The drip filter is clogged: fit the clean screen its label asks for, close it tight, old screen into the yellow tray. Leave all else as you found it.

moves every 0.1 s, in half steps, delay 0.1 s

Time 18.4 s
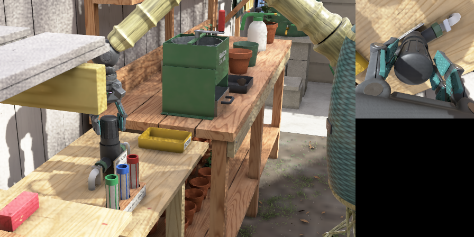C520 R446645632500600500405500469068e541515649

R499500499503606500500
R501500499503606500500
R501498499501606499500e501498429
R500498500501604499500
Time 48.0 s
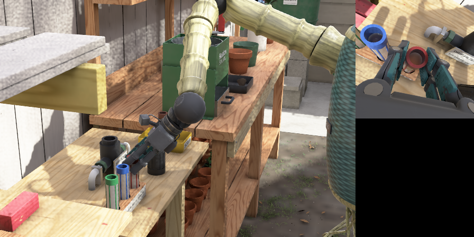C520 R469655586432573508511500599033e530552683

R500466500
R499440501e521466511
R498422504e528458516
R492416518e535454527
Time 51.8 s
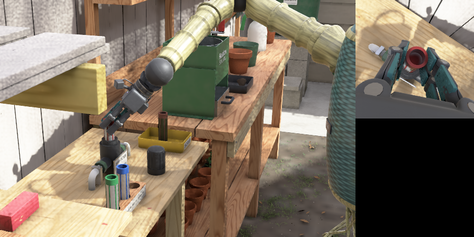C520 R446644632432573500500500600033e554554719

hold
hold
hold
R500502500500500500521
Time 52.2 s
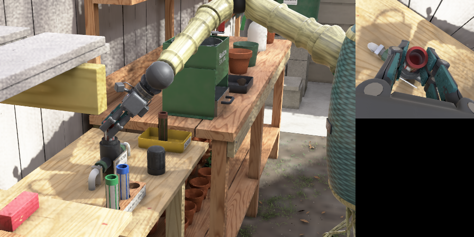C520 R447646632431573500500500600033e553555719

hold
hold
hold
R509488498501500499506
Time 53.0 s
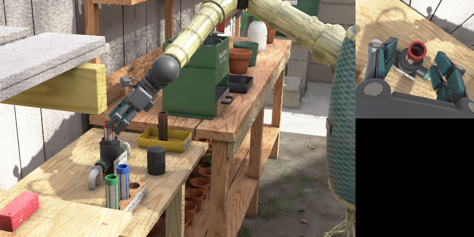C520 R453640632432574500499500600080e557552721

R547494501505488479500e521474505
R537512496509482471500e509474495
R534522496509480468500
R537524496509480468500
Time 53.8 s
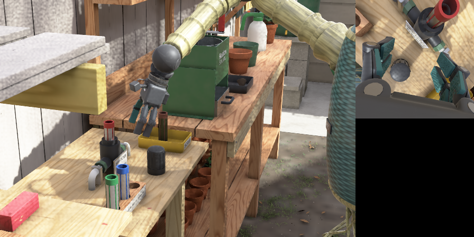C520 R471645632466594496474495596080e561545720

R536526497509482468500e479514489
R536524497507482469500
R536522497506482471500
R528516499505486476500
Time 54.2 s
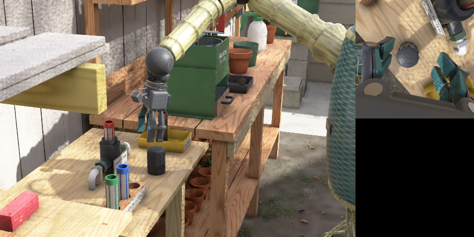C520 R479651631488599498459497591080e557547718

R520514498505490482500
R514510498503494489500
hold
hold
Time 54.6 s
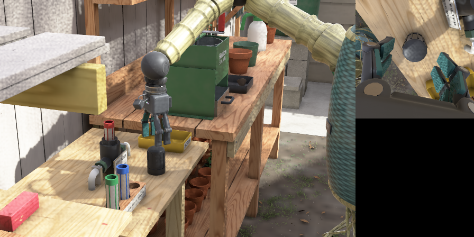C520 R483654631500600500453500588080e554548716

hold
hold
R499522499500500500494
R499544499e485524498
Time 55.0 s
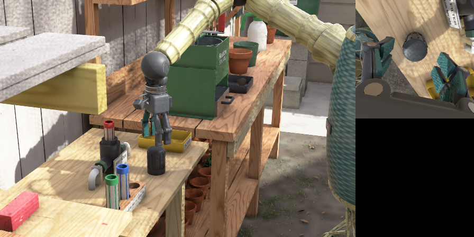C520 R483654631500600500453500588080e554548716

R497560500e482532498
R499564501e481528493
R501556499e483522494
R503540497e487518495
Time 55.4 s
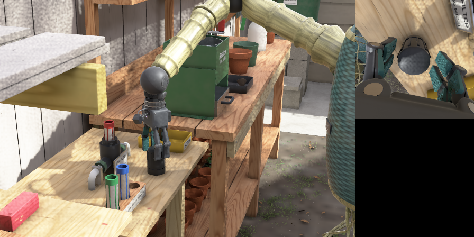C520 R482667631500600500453500588074e550554715

R501520499e494512500
hold
R500500500
R501500499500500500460
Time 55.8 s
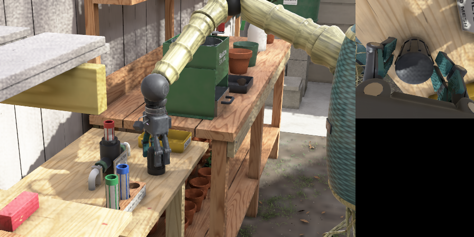C520 R483671631500600500453500588074e548556714

R500500497500500500460
R499500499500500500460
R500500500500500500460
R500500500500500500490
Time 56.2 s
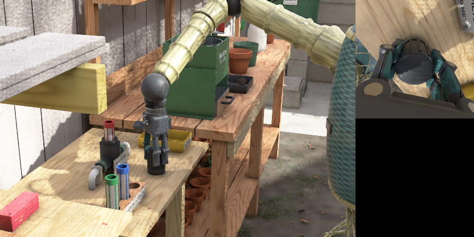C520 R482671631500600500453500588051e548556714

R501500499500500500490
R501500499500500500490
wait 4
R500474500
R500446500
R499416499e525464510
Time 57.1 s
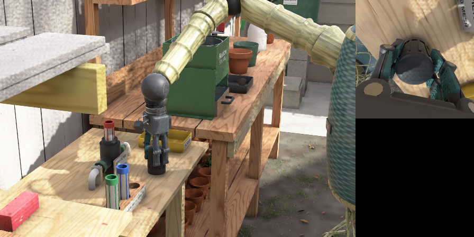C520 R483669631500600500453500588051e549555714

R499398499e531460510
R500390500e532456509
R497388500e530454503
R480392499e519460494
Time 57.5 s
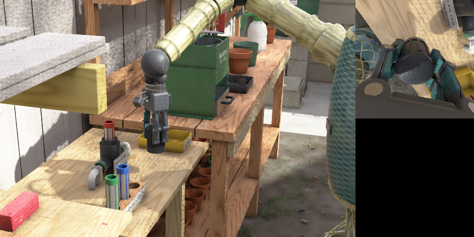C520 R482646631500600500453500588051e557544717

R458402498e505470485
R429426499e483482469
R408452500e465494459
R394476499e450508451
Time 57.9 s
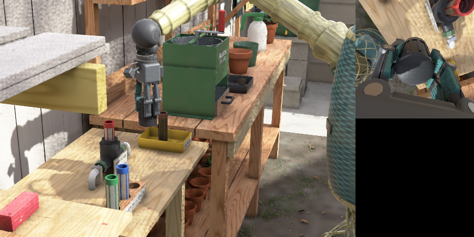C520 R474628631500600500453500588051e556540713

R390492500e445516448
R400510499e447522451
R421528499e455528460
R455552501e469532477
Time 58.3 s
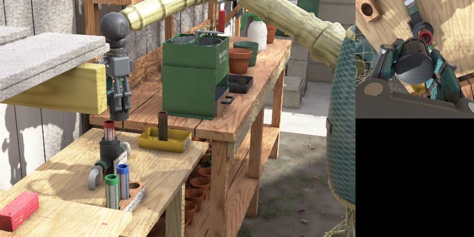C520 R452625632501600500453501588051e545543702

R484568501e482532495
R499566501
R503550500
R501526499
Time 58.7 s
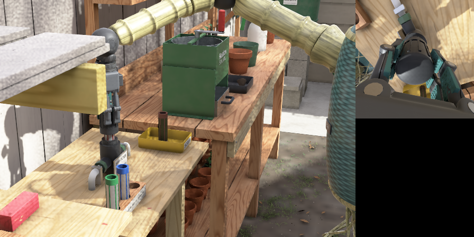C520 R446638632500600500453500588051e540550699

R501508499
hold
hold
R501502501
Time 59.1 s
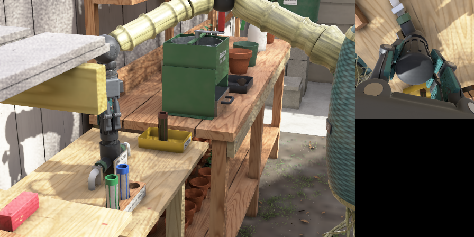C520 R446641632500600500453500588051e539551699

R501506501
R501508501
R500508500
R501508499
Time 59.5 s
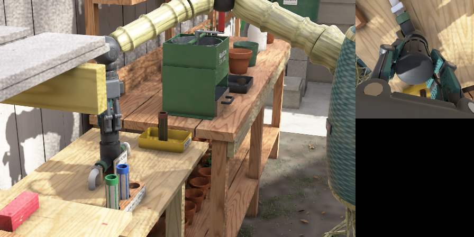C520 R446643632500600500453500588051e539551700

R501506499
hold
R501504499
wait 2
R501504499500542500500
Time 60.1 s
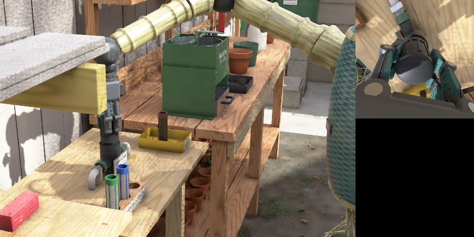C520 R446644632500600500453500588051e539551700

R501504499500586500500e501482489
R501504499501604501500
R501504499503606500500e501474483
R501504499503608500500
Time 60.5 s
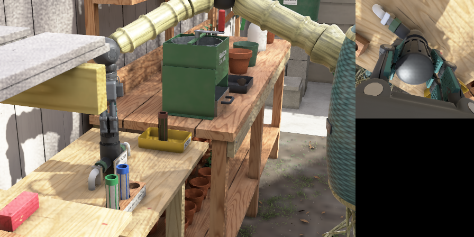C520 R446644632500600500501500600051e539548697

R501504499503606500500
R501504499503606500500e501468472
R501504499503606500500
R501504499503606497500
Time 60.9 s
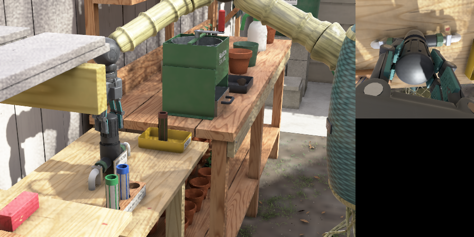C520 R446644632500600499572501569051e540542693

R501506499503606497500e497468464
R501506499503606497500
R501506499503606497500
R501506499503606497500e498466453
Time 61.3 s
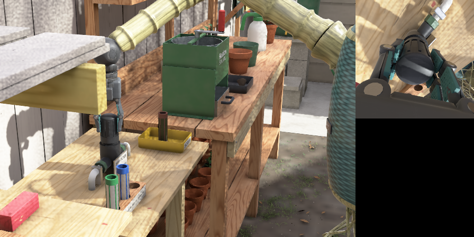C520 R446644632499600499600501498051e540534687

R501506499503606497500
R501506499502606496500
R501506499502606496500e497472446
R501506499502606496500
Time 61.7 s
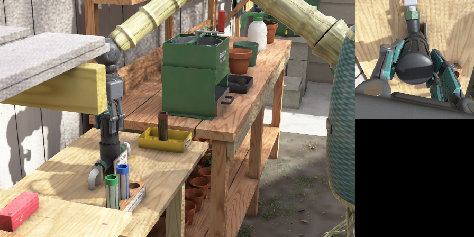C520 R446644632499600499569501428051e541526677

R501506499502606496500
R501506499500606497500e496476439
R501506499500606497500
R501506499500606497500
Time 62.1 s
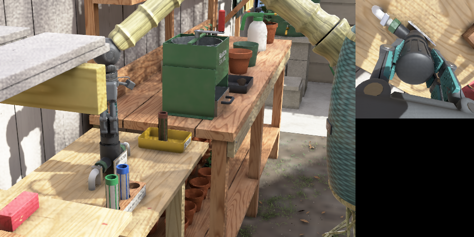C520 R446644632499600500497500400051e541519664

R500506500500606497500e496482433
R500506500501606499500
R501506501501606499500e496488430
R501506501503606497500
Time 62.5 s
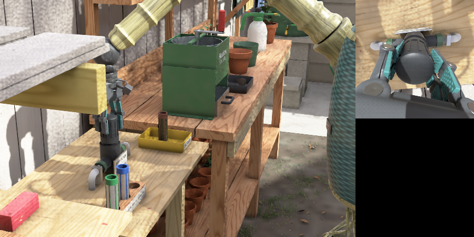C520 R446644632499600499421499439051e541514647

R501506501503606497500
R501506501503606497500e497498422
R501508501503606497500
R501508501503606497500
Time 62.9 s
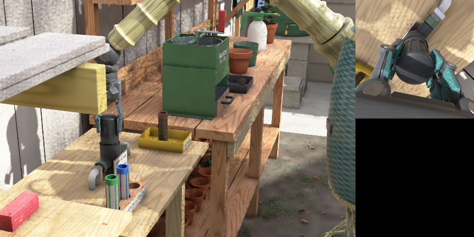C520 R446644632499600499400499503051e541512635

R501508501504606496500
R501508501503606494500e495516423
R501506501502606496500
R503506503502606496500
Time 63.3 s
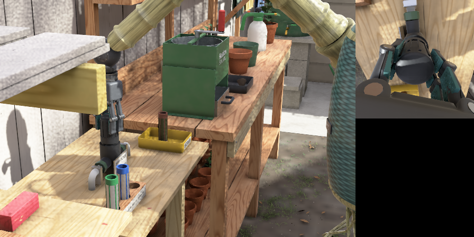C520 R446644632498600500432499573051e541513619

R501506501502598496517
R501506501500562497500
R501506501500522497500
R501500501
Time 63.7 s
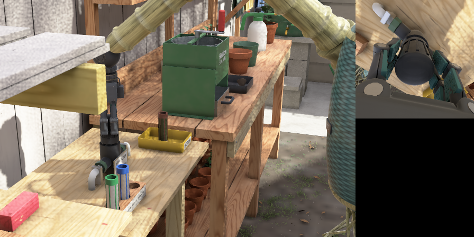C520 R446645632499600500491500600068e541517606

R501498499500492500500
R500498497500456500500
R501500499500416500500
R501500501500396500500e501482575
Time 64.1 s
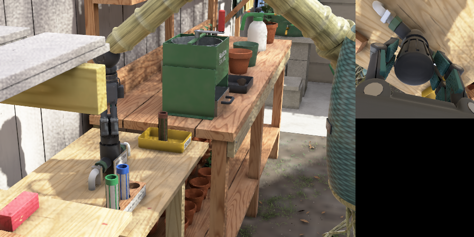C520 R446645632500600500479500598068e540517608

R501500501497394500500
R500500500497394500500
R499500499499394501500
R500498497499394501500
